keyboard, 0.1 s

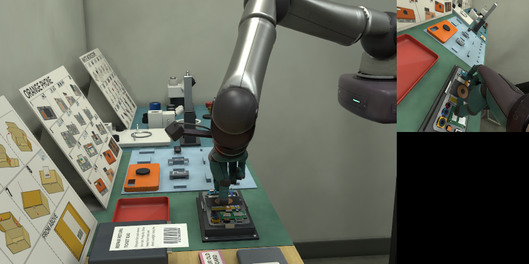R 34 367 867, 0 100 2, -6 -2 100, 30, tips 16 16 107, 16 79 107, 6 43 74, -10 41 65, -22 40 58. Base. Camera 406, -1 25 97, 100 2 0

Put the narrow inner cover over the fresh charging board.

> r1 w4 x10 thumb 1 13 0 index 2 -11 0 little 1 -1 3
